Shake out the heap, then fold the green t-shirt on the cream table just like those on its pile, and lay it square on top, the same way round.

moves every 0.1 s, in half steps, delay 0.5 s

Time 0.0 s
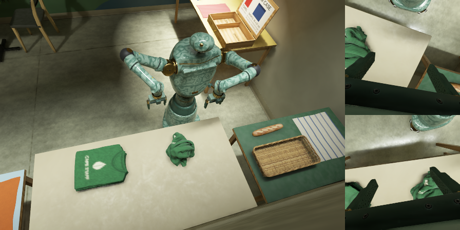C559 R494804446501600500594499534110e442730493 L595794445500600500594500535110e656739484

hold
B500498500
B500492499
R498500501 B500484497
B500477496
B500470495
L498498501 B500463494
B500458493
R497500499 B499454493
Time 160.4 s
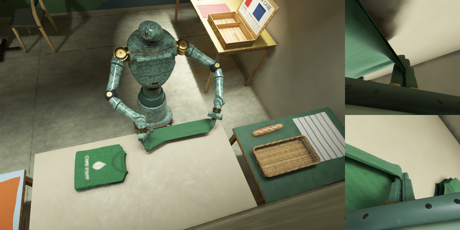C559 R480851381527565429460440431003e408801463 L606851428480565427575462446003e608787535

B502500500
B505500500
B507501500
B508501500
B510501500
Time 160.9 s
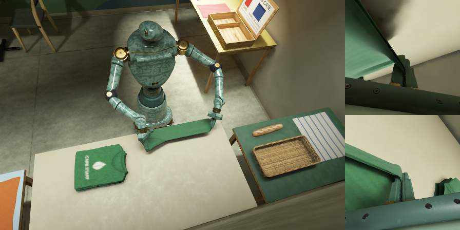C559 R480851381527565429460440431003e408801463 L606851428480565427575462446003e608787535

B512501500
B514501500
B516501500
B518501500
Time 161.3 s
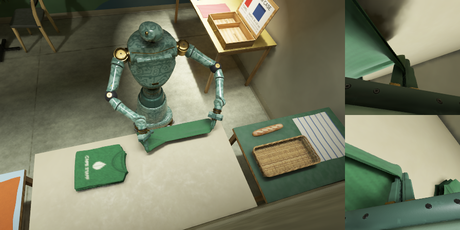C559 R481851379527565429460440431003e409801461 L606850427480565427575462446003e609787533

B519502500
B520502500
B521502500
B523502501
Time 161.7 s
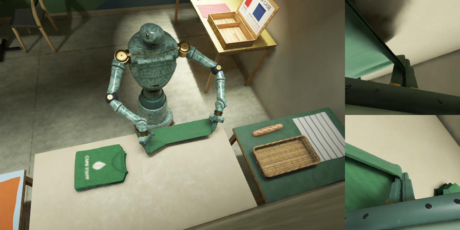C559 R483851374527565429460440431003e410801456 L608851421480565427575462446003e611787529

B524502500
B524502500
B525502500
B526502500
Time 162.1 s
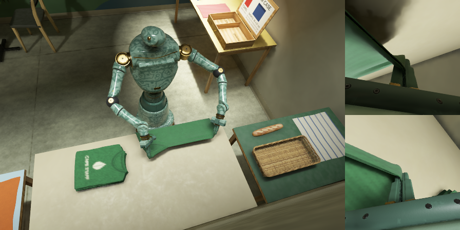C559 R486851366527565429460440431003e413801449 L611851414480565427575462446003e613787521

B527502500
B527502500
B527502501
B526502501
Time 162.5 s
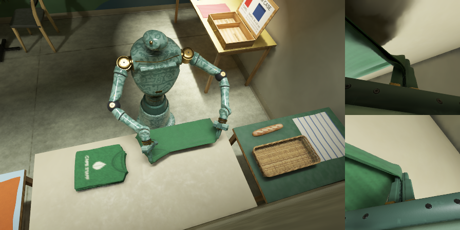C559 R490851357527565429460440431003e417801440 L615851404480565427575462446003e617787512

B526502500
B526503500
B526503500
B525502500
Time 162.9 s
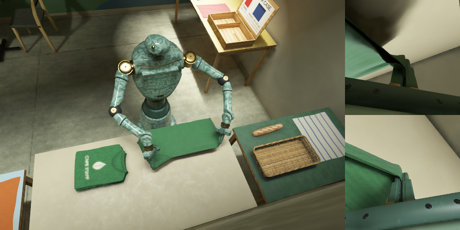C559 R494851346527565429460440431003e421801429 L619851394480565427575462446003e621787502

B524502500
B523502500
B522502500
B521501500
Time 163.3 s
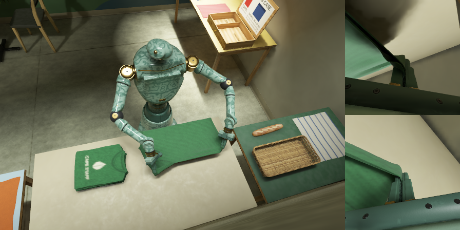C559 R497851337527565429460440431003e425801419 L622850385480565427575462446003e625787492

B520501500
B519502500
B517502500
B515501500
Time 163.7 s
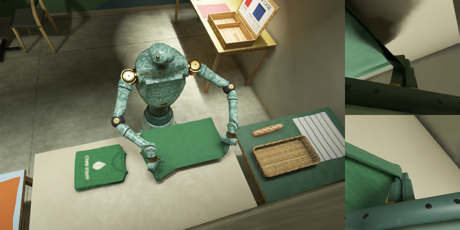C559 R501851326527565429460440431003e429801409 L627851374480565427575462446003e628787482

B513501500
B512501500
B510501500
B508501500
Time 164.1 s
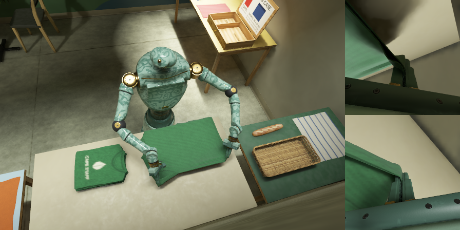C559 R504851318527565429460440431003e431801401 L630850366480565427575462446003e631787474

B505500500
B503500500
hold
hold
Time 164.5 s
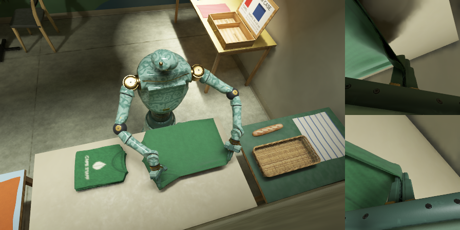C559 R506851313527565429460440431003e434801395 L631850361480565427575462446003e633787468

hold
hold
hold
hold
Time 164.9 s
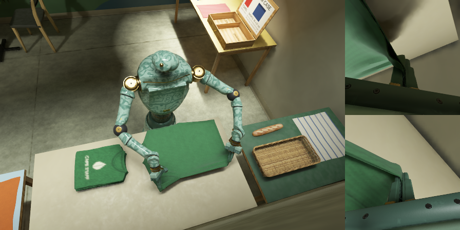C559 R507851312527565429460440431003e434801393 L632850359480565427575462446003e634787466

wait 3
B502501501
B507502503
B513504506
B517505509
L502500499 B519506510
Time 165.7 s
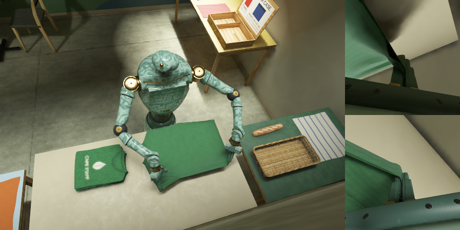C559 R507851312527565429460440431003e434801393 L632850359480565427575462446003e634787466

B519506509
B518505508
B514504507
B509503505
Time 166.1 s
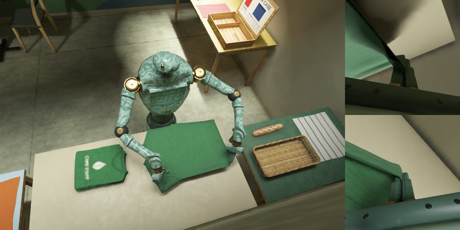C559 R511851308528565429461440430003e437801390 L636850358481565426576462447003e636787465

hold
hold
hold
hold
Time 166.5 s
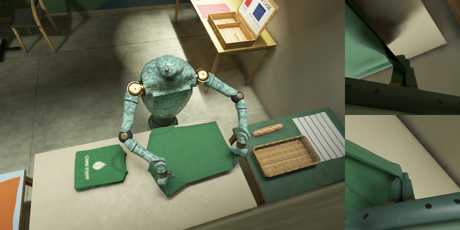C559 R520851302529565430463440429003e444801382 L644850354483565426577462449003e641787462

hold
hold
hold
hold
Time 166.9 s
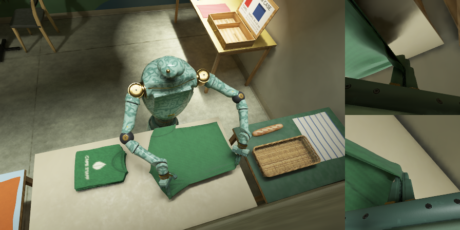C559 R522851301530565430463440429003e447801379 L645850354483565426577462449003e643787461

hold
hold
hold
hold
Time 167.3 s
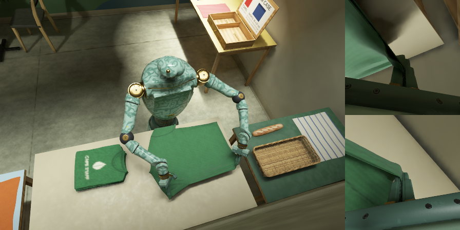C559 R522851301530565430463440429003e447801379 L645850354483565426577462449003e643787461

hold
hold
R500498496499500498500 L499498498
R502494487496500498500 L496498493
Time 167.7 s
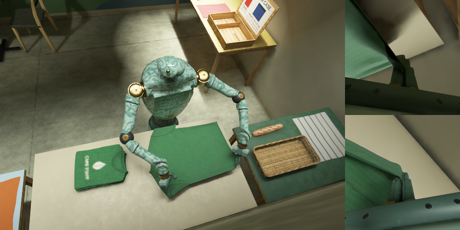C559 R522851301530565430463440429003e446801379 L645850354483565426577462449003e643787461

R504490476492502495500 L495498484498498501500
R506486466490502495500 L494498478
R506486459489502493500 L492500475497496499500
R506482455488502491500e525486492 L491498470497496499500
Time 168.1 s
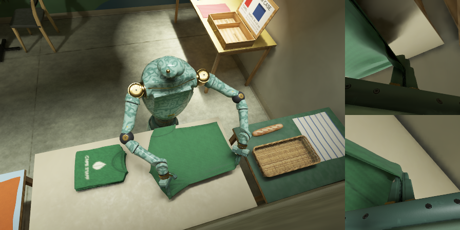C559 R522851301530565430463440429003e446801379 L645850354483565426577462449003e643787461

R504482453487502489500e527488491 L491498470497496499500
R506482452487502489500e532494495 L491498470497496499500
R505486457488504491500e533496497 L491500473
R505484462489504493500e533492497 L492498475497498499500
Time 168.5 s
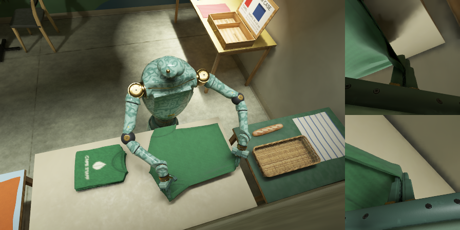C559 R523849296531561427461438432003e449801379 L644850351483564425578462450003e642788458

R504486472490502495500e527494498 L494498483
R501492483e518498499 L498498489498498501500
R500494493 L500498496
hold
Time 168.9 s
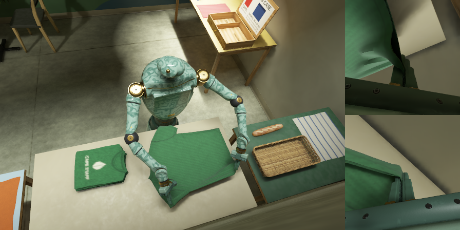C559 R525846285535551421455435438003e455799377 L642850344486563423579461453003e639789453

hold
hold
hold
hold
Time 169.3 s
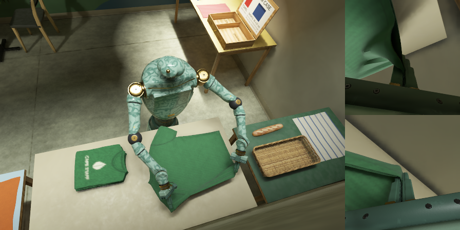C559 R526844279535546418452434443003e460797377 L641850340486562423580461454003e637790449

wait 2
R502494503 L501500502498502497500
R506490510502500503500 L503502501499504494500
R511482519507500508500 L505504501498508489500
R515476528512500512500 L505506501498514485500
R518472538514500515500 L508508502498518480500
R522468545516500519500 L509510504496520477500
R522470548517500518500 L509508504496520477500
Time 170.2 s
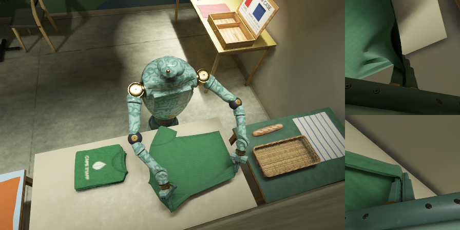C559 R526843280535546418452434442003e460797377 L641850340486562422579460454003e637790449

R518472550517500518500 L509510504497520476500
R515474549519498519500 L507508503497520476500
R513474548519498519500 L507506503495520475500
R509476550520498518500 L506506506496522477500
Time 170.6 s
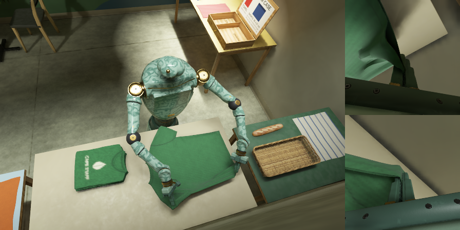C559 R529839285531554422457434438003e458793375 L643852340485562423570452448003e636792449

R508478551521498515500 L506506506496522477500
R506480552521496515500 L504506507496522477500
R504482554522496517500 L502506508496522477500
R502482555522496517500 L502504511496522477500
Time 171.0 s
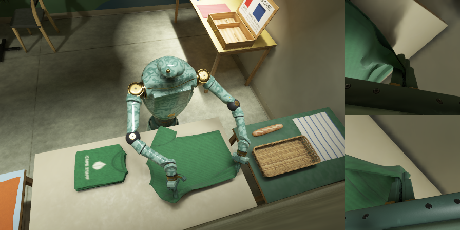C559 R533833295524566429466437430003e459787373 L645854341484563424552440440003e634794448

R500482558522498517500 L502504511497522479500
R497484553521498515500 L502504511498520480500
R496490544517498513500 L499502510497516483500
R498494532512498509500 L500500507497512488500
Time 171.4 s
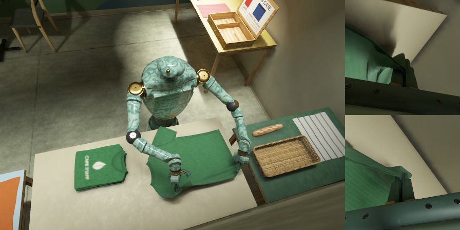C559 R534829306517578439475444421003e460781372 L646855342483563424531430435003e633796448

R497496523509498507500 L499500505498508492500
hold
hold
hold
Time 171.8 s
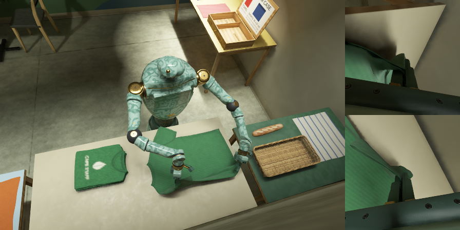C559 R534826316509586450483452414003e462777372 L646857344481564425512426434003e634797449

hold
hold
hold
R498500508500502500500 L499498503501502497500
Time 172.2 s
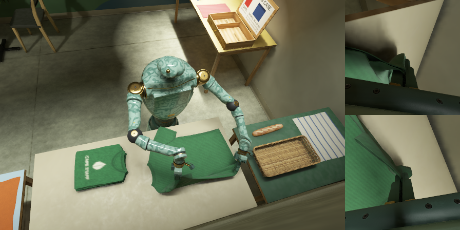C559 R533825322504590457487458410003e463775371 L646857345480564426501424435003e634797450

R498500515500504500500 L499498505500506496500
R495504526501506502500 L499496510499512491500
R492508537501508502500 L499496514499518487500
R490514546501512502500 L496496516500524484500
R489518551501514502500 L495498519500526484500
R487520552501514502500 L495498519500526484500
R489522551501512502500 L497498518500526484500
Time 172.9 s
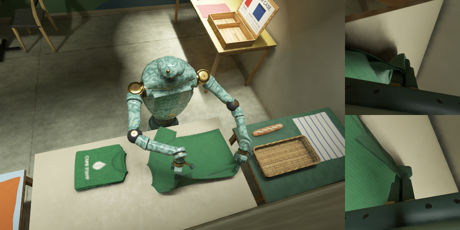C559 R533825323504590457486458410003e463775371 L646857345480564426498424434003e634797450

R489526548501512502500 L497498518500524484500
R488528547499514503500e503498501 L497500518501520486500
R488532547497514502500 L496502516499518487500
R489534544497512502500 L495502515499518487500
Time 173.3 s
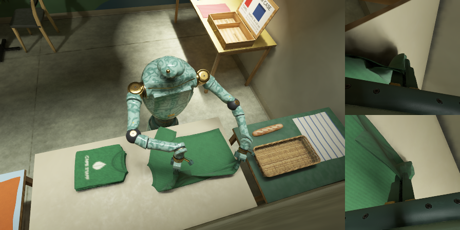C559 R531828332499590457479458412003e460776371 L645857348476566429480425437003e636796452

R489538544498512501500 L496502516500518488500
R490540541498514501500 L498502515500518488500
R492538537497512502500 L498504513498518489500
R493536532497510502500 L497504511499514491500
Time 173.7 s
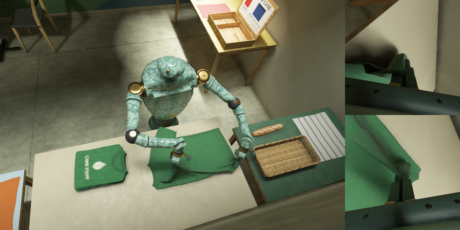C559 R529833341495590458472458414003e460776371 L645857352472569433463428441003e637795453

R493526523498506501500 L498502508500510493500
R494516513500504500500 L499500505500506496500
hold
R499502503
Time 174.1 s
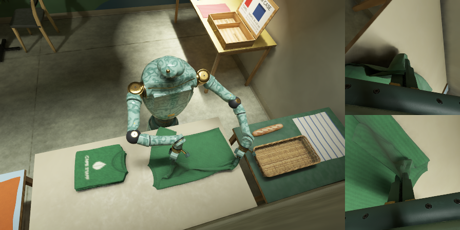C559 R526842351489589456464456418003e461779372 L644857355470572437448432448003e638794454

hold
hold
hold
hold
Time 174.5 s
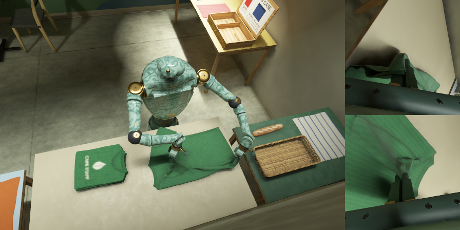C559 R525847356486588456460454421003e463781372 L644858357469573439441435452003e638794454

hold
hold
R502494496 L501498502
R505488490 L503498501499502498500
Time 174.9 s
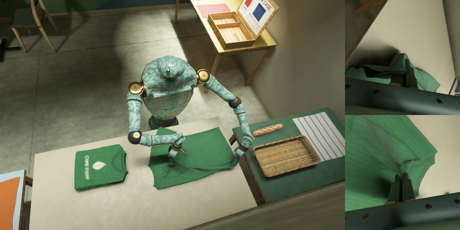C559 R525848356486589456460454421003e463782372 L643858357468573439441435453003e638794455

R512478477498496501500 L508498498498500497500
R515470467497494499500 L511500496497500495500
R519464458496492498500 L514500496495500496500
R522462452496492498500 L514500496495500496500
R525466448497492499500 L515498493495498496500
R523470449497492499500 L516500492494498494500
R522474447498490497500 L515500493494500494500
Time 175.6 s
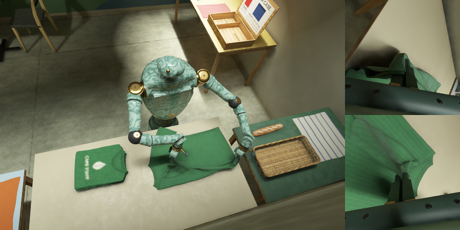C559 R526846354486588455461454421003e463780372 L644858357469573439440435453003e638794454

R522478447498490497500 L515500493496500493500
R522482447496492498500 L514500492495500496500
R520488448495492499500 L515500491495500496500
R521494445491492496500 L514502492494500494500
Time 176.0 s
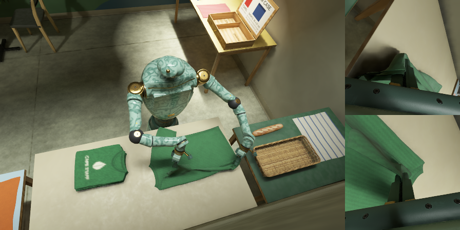C559 R530839345489588453464453420003e465778372 L647858356471572437438436455003e637795453

R520498444487492494500 L513502490493500492500
R522500443484494493500 L513502490493500492500
R521502441483494491500 L514502489493500492500
R522506443482494490500 L513504487495500491500
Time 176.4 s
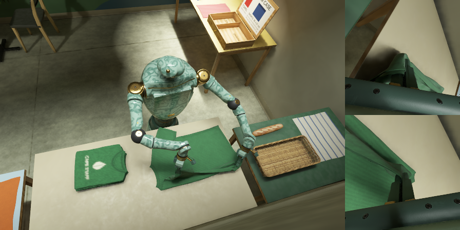C559 R536834333493587452469452418003e469777372 L650859354474570434436436457003e636796452

R521508441479494489500 L513506487495500491500
R522510440479494489500 L512506486493500492500
R521514441480494491500 L513508487493500492500
R519516447483496491500 L512508488493500492500
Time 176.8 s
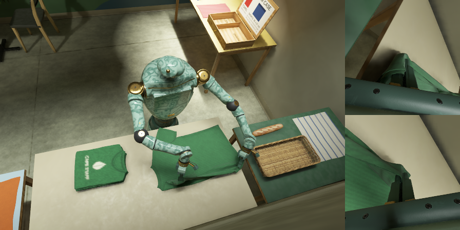C559 R540833320498583445472447420003e473779373 L653859351477569431433437460003e634797450

R517516455484496493500 L508506490496500493500
R512514469487496494500 L506504494497498495500
R506508483 L505502497
R502504492 L502500499499500498500
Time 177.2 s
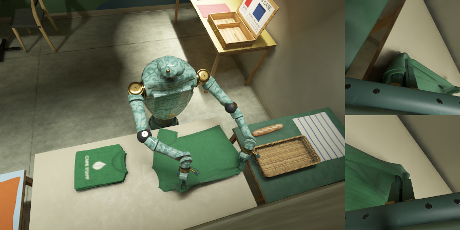C559 R545835308506576435471439426003e477782375 L656861349480567428429440463003e630799445

R501500497497500499500
hold
hold
hold
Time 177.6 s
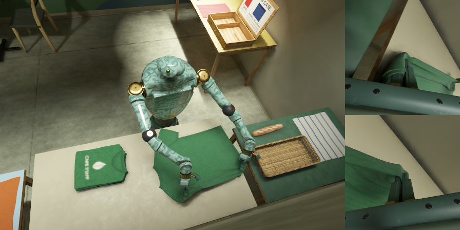C559 R549838298512568428469433432003e484786378 L658862346484565426427441465003e626800441

hold
hold
hold
hold
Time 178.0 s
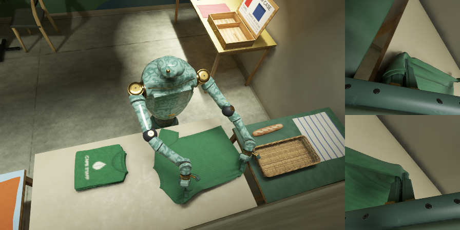C559 R549839296513567427469432433003e485786378 L658862346484565425427442465003e625799439

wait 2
R495500499 L498500501
R489502497499500498500 L496500500
R479506492498502497500 L491502496
R469508488496502498500 L484502493
R459510482495502496500 L479502492
R454510481494502494500 L474502492497500499500
R451508480494502494500 L469502488
R451508480495502496500 L467502487
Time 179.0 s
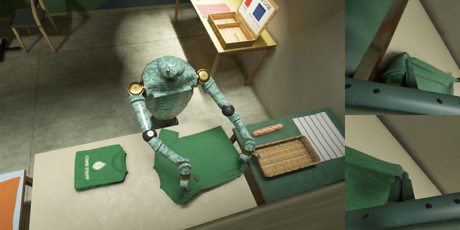C559 R548839296513566426469432433003e484786378 L658863346484565425427442465003e625800440

R450508479495502496500 L464500487
R450508479494502494500 L461498486
R453506479493502492500 L456496482
R453506479494502494500 L454496481
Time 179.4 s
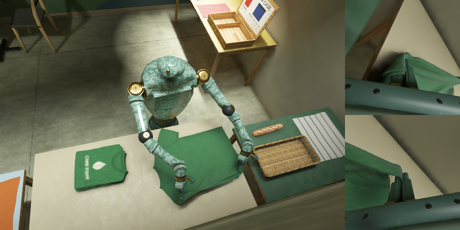C559 R541841293514564424465431436003e477788376 L654863344484564425427442465003e626801442

R456506482494500494500 L454498481
R463504485495500496500 L459500482
R472502489496500498500 L469498488
R481500492 L481498492
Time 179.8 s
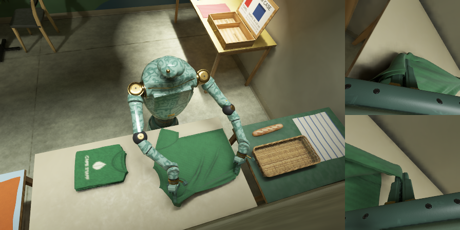C559 R531843288515561422462431439003e468789375 L647864341484564425427441465003e627802444

R491500496499502498500 L492498498
R497498499
L501498502500500500500
hold
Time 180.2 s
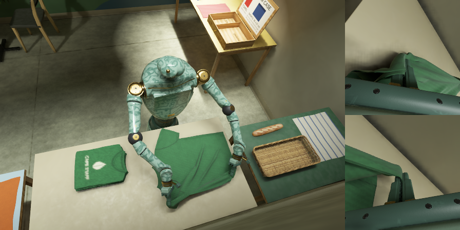C559 R522845284517557420459430441003e461790374 L637864337484564425427441465003e626802442

hold
hold
hold
R505498501
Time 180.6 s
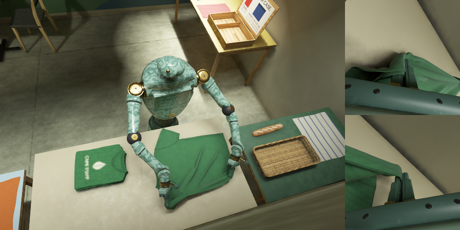C559 R519845283517556419458430442003e460791375 L635864336484564425427441465003e626801442

R515498502499500503500 L504500500
R528498504500500504500 L511500498503502501500
R538498505502498503500 L512502497
R546496507503498505500 L514502496503502501500
R551496511502498508500 L514502496
R548494513502498508500 L514500496503502501500
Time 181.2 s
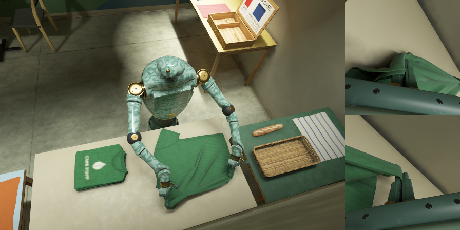C559 R520845283517556419458430442003e460791375 L635864336484564425427441465003e626801442

R540494513504498507500 L512500500503502501500
R532492511504500507500 L508500502504502502500
R527492514504500507500 L507500503504502502500e475492473
R520492521509500507500 L503498505504502502500e486494485
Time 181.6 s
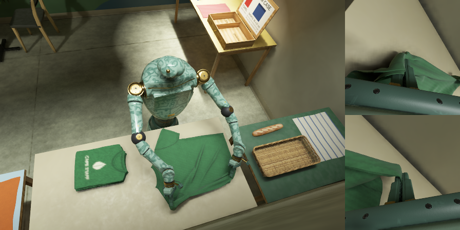C559 R527845284516558420461430441003e468790375 L637864335483565426427441465003e623802439

R510490529511502507500 L501498509504502502500e498498497
R502486538512502509500 L501496509504502502500e498496497
R497484546512502509500e476478487 L501496509504502502500e495494491
R494484552512502509500 L502496508505504501500
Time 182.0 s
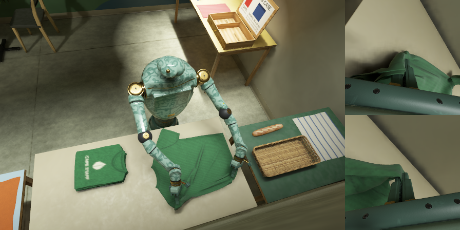C559 R535844286514561422465429439003e478790377 L640865335481566427427441465003e618800433

R490484557514502508500 L501496509e500494493
R489486560514504508500 L499496510504502502500
R488486561514504508500 L497496511504504502500
R488494558512504509500 L498500513504504502500
